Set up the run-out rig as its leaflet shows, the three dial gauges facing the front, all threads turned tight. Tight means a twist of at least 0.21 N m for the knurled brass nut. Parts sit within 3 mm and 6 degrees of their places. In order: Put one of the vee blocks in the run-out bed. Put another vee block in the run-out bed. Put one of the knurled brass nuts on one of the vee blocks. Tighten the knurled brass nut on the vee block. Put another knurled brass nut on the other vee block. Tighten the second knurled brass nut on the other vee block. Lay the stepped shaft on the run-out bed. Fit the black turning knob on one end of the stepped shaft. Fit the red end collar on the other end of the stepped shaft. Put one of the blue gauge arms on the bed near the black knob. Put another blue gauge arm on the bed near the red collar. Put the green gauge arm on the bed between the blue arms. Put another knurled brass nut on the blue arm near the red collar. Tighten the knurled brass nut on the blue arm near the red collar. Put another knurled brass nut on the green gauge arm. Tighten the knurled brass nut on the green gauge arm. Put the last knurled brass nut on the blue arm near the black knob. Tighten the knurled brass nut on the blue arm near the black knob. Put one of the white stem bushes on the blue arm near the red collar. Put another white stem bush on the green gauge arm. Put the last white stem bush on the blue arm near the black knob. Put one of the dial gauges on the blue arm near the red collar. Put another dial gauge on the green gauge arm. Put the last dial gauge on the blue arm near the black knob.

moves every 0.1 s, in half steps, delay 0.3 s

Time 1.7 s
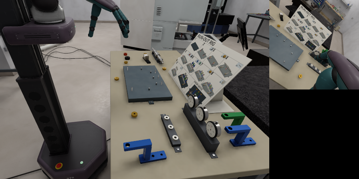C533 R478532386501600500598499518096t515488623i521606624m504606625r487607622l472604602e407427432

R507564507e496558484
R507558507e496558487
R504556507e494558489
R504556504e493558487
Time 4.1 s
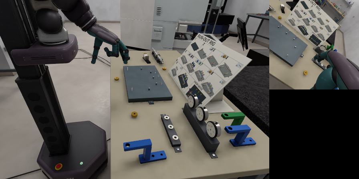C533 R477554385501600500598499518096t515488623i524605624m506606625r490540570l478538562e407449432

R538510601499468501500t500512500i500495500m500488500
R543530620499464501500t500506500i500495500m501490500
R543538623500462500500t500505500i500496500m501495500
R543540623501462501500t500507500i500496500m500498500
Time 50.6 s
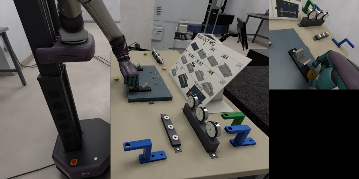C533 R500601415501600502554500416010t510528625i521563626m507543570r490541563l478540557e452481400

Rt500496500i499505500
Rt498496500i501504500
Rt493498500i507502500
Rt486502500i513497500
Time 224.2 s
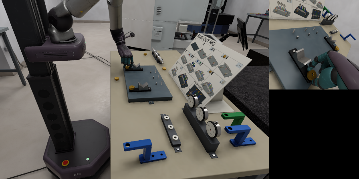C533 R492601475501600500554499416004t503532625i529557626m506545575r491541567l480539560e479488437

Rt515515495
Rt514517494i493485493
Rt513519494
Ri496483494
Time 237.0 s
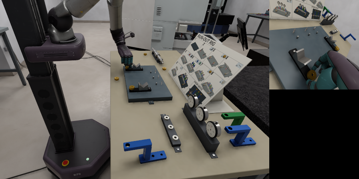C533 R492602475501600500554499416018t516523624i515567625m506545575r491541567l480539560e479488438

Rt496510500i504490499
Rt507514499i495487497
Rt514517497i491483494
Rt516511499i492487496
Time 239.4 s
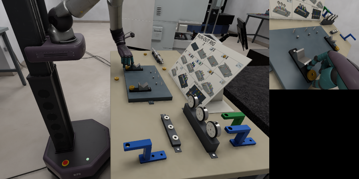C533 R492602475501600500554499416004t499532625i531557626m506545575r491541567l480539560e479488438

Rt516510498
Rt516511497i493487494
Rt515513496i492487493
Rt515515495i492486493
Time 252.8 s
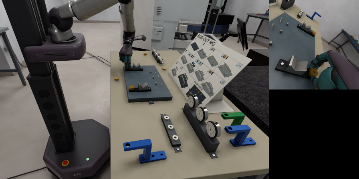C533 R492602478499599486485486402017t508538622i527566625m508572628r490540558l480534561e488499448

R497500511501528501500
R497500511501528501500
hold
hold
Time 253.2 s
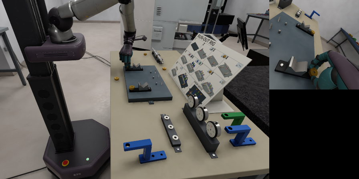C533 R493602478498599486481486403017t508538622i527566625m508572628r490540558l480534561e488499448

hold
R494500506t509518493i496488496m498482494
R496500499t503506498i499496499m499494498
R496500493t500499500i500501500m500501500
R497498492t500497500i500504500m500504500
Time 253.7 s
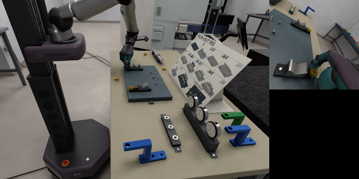C533 R493602478497599486473486405016t507538621i527566625m508572628r490540558l480534561e488500448

R500482500500500500500t501496500i500506500m500506500
R507464510500496500500t504484501i499513500m499509499r500500503l500502499e487478490
R515442524500484500500t508481501i498508500m498503498r500500504l500503499
R521432533501470499500t507486502i497504500m498500498r500499504l500502501
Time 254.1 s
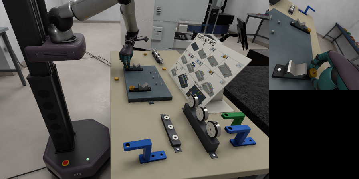C533 R492602477497599486473486405022t507534622i527568625m508573628r490540558l480534561e487500446

R528440543501460499500t504495501m499497499r500500502l500501500
R535456550503454500500r500500502l500501500
R544478555501454501500r500500502l500501500
R549492561503452503500l500501500
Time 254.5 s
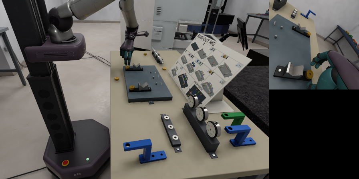C533 R494592480499599487483487402048t514516624i525577625m507579626r490540562l479536561e484493447

R552500564503454500500r500500502l500501500
R552502567503454500500l500501500
R551502565503454500500r500500502
R551502565504452501500l500501499e504506518
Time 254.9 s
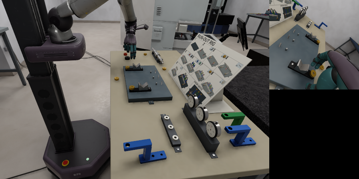C533 R502588489501599488510488401046t514516624i524577625m506577626r490540564l479537560e484492453

R552502564504452501500e504506513
R552502564504452501500
R553502565503454500500
R551502565503454500500
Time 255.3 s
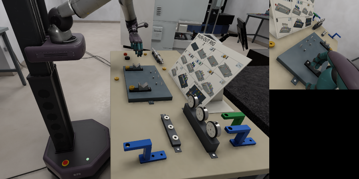C533 R510588500503600491537490407046t514516624i524577625m506577626r490540566l479539560e486493458

R552502564503454500500
R552502564504452501500
R553502565503452503500
R553502565503452503500
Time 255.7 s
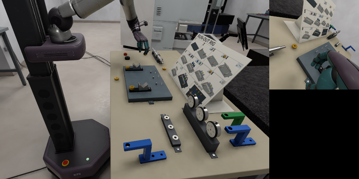C533 R519588511505600494560492421046t514516624i524577625m506577626r490540566l479539560e486494461

R552502567501452501500
R552502564501454501500
R552502564501454501500
R553504565503454503500e508520497
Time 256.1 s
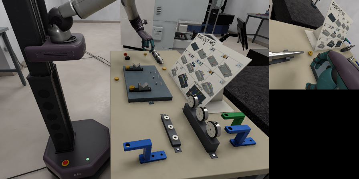C533 R527588520504600496578494438046t514516624i524577625m506577626r490540566l479539560e487496463

R553504565503452503500
R553502565503452503500
R553502565501452504500
R552502567501454504500
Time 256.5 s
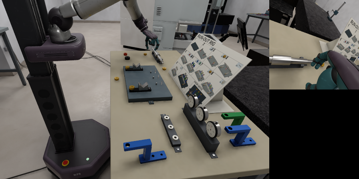C533 R535588531504600498592496461046t514516624i524577625m506577626r490540566l479539560e488498465

R551510562503454503500
R545520557501456501500
R534540540501462501500
R521554527501472501500
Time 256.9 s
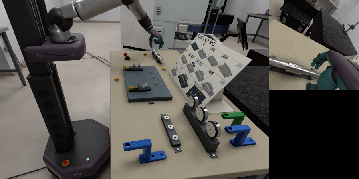C533 R545588543501600499600499492046t514516624i524577625m506577626r490540566l479539560e490504467

R510546513
hold
R501510504
hold
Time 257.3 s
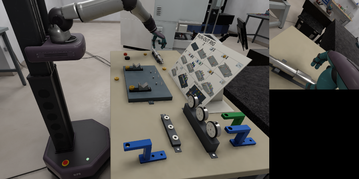C533 R550594549500600500599500513046t514516624i524577625m506577626r490540566l479539560e492511468

hold
hold
hold
R504502501
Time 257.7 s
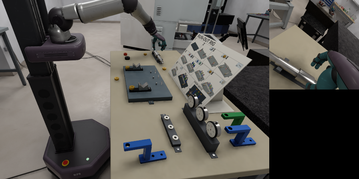C533 R550596549500600500599500514046t514516624i524577625m506577626r490540566l479539560e492511468

hold
R504504501
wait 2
R500522503
R497540503
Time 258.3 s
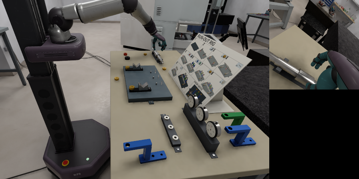C533 R550596549500600500599500514046t514516624i524577625m506577626r490540566l479539560e492511468

R497556503
R499556501e507530501
R500550503
R500542503
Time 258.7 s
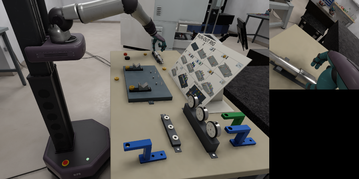C533 R550599549500600500599500514046t514516624i524577625m506577626r490540566l479539560e493514469

R501528501
R501516501
hold
hold
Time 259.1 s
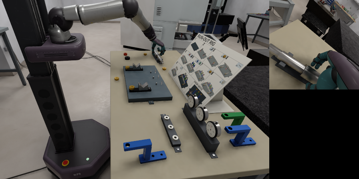C533 R550607549500600500599500514046t514516624i524577625m506577626r490540566l479539560e494518469

hold
Rt501505500i500495500m500494500
hold
Ri500495500m500494500
Rt500504500i500495500m500494500
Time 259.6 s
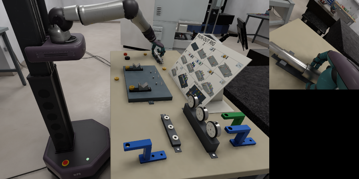C533 R550608549500600500599500514046t514516624i524577625m506577626r490540566l479539560e494518469

Ri500495500m500494500
Rt500503500i500495500m500499499
Rt500507499i499496499m500495498
Rt502524493i498489497m499487495r500501498l500501498
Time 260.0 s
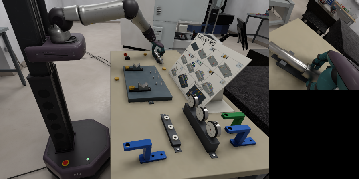C533 R550608549500600500599500514033t515522624i524570626m507569626r490540566l479539560e494518469

Rt504539484i497481493m499479491r500500497l501500497
Rt505543481i497478492m499477490l501500497
Rt505542481i497477492m499476490r500500497l501501497
Rr500500497l500500498
Rl500500498
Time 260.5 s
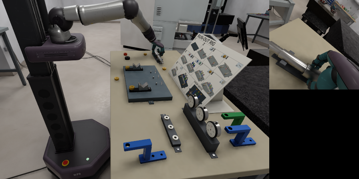C533 R550608549500600500599500514028t515525624i523568625m507568625r491540564l479539557e494519470

Rm498477489r499500497l500500498
hold
Rt505542480r500501497l500501498
hold
hold
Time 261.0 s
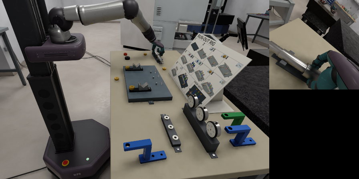C533 R550608549500600500599500514027t515525624i523568625m507567625r490540560l479540554e494519470

Rr500501499l500501499
R503498503
hold
Rr499501499l500501499
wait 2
R500482503
R500466500
R500444489
R499432470
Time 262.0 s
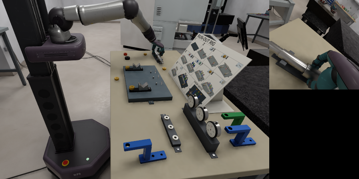C533 R550608549500600500599500514027t515525624i523568625m507567625r490542556l478542551e494519470

R493434436
R488452402e485444402
R485468377
R484480367
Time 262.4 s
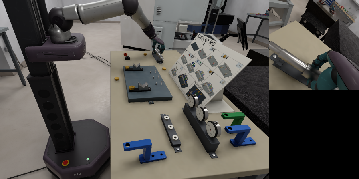C533 R549601546500600500599500514028t516525624i523568625m507567626r490542556l478542551e493514467

R481482367
R479482368e457456385
R479482368e451460388
R478482367e444462392
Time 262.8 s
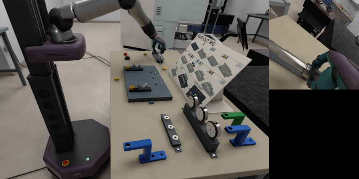C533 R547595526501600500599499514028t516525624i523568625m507567626r490542556l478542551e490505450

R472482370e434456399
R460484374
R445484380
R435482384
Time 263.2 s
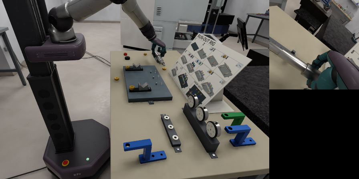C533 R542593500501600500599499514028t516525624i523568625m507567626r490542556l478542551e480497427

R427482387e403454422
R426482388
R424484389
R424484389
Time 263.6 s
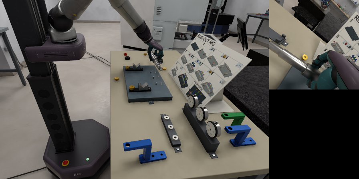C533 R533591482501600501599499514028t516525624i523568625m507567626r490542556l478542551e470491416

R426484391e377456453
R427488395e380462461
R442504416e407488463
R459520442e442510467
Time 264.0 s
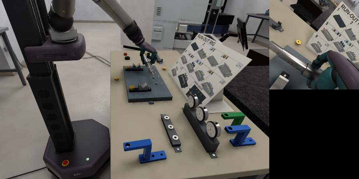C533 R520589462501600500599499514028t516525624i523568625m507567626r490542556l478542551e453483404

R480524472t504542480i499478492r500501499e472518477
Re486508491
hold
Ri496480493m497476489
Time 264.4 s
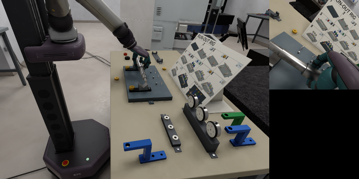C533 R510591448500600500599500514028t516525624i523568625m508567626r490542556l478542551e436483395

R500494503
R500496503
R500502503499506501500
R501506501499512501500
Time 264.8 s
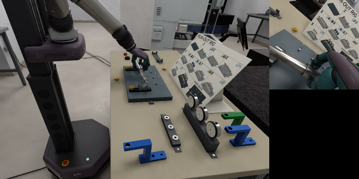C533 R510592447500600500599500514028t514525624i525567625m507568626r490543556l478542551e436483395

R501506501499512501500
hold
hold
hold
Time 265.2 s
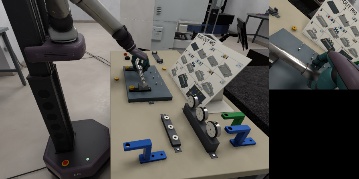C533 R510593447500600500599500510028t514525624i524568625m505567626r490543556l478542551e437484394

hold
hold
R500496503
R499496504
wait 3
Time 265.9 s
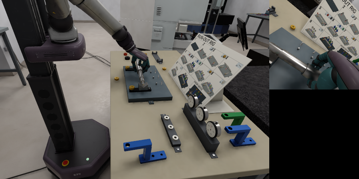C533 R510594447500600500600500508028t514525624i524568625m505567626r490543556l478542551e438485394

R501486501
R500478503
R500468503
R500462506
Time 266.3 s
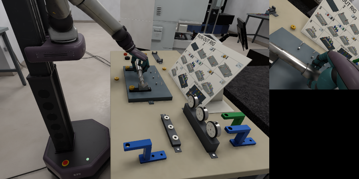C533 R510594447500600500600500508028t514525624i524568625m505567626r490543556l478542551e438486394

R501458504
R500458503
R500460503
R500462503
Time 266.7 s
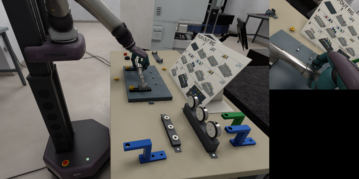C533 R509588447500600500600500508028t514525624i524568625m505567626r490543556l478542551e435479398

R501470504
hold
hold
hold
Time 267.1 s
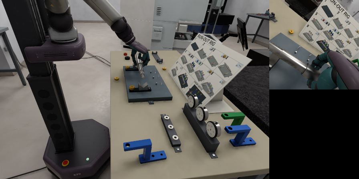C533 R509583447500600500600500508028t514525624i524568625m505567626r490543556l478542551e433473402

Ri497478492m500477489
R501498501e490510490
R503510503503498500500e496524476
R503526503503496500500e503540466
R504538501503494500500e510546465
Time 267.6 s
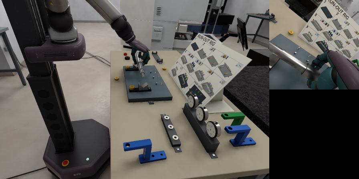C533 R509582447500600500600500508028t514525624i524568625m506567626r490543556l478542551e432471404

R504542501503494500500e510550465
R504540501503494500500e507546468
R503538503503494500500e506544472
R501526501503494500500e502530482
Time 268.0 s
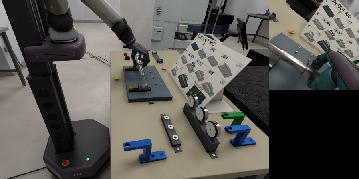C533 R510586447499600501600500510028t514525624i523568625m506567626r490543556l478542551e433477399

Re494512491
Re494498500
Re493492504
R501494504e493492507
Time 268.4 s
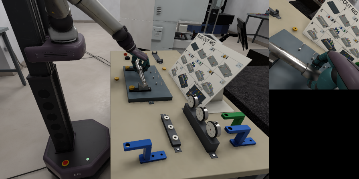C533 R510594447499600503599500513028t514525624i523568625m506567626r490543556l478542551e436486393

Re493490507
Re494490506
Re493492504
R501500501e493502501
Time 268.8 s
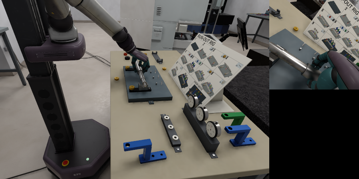C533 R510594447499600503599500514028t514525624i523568625m506567626r490543556l478542551e436487392

R503504503499502499500e496506499
R503508503e497514494
R501508504e499514496
R500510503e497514494
R500510503e497512494
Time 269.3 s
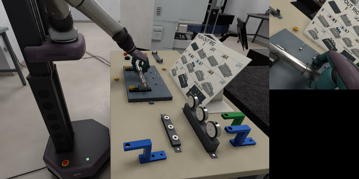C533 R510595447500600503599500514028t514525624i523568625m506567626r490543556l478542551e437488391

R500510503e497512494
R503508503e497508497
R503508503e497510497
Re494502500
